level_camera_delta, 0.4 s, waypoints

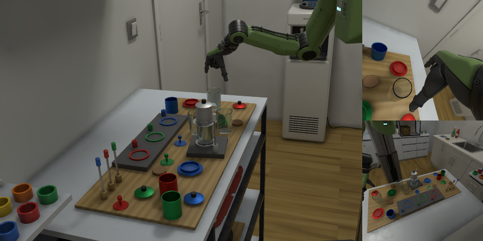R 105 558 1614, -2 100 6, -61 -6 79, 72, tips 15 -12 123, 15 105 124, 6 44 74, -10 40 66. Base. Camera 709, -3 42 91, 100 6 0

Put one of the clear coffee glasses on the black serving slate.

R490499475493501497499t500500500i500500500m500500500r500500500 B500500500
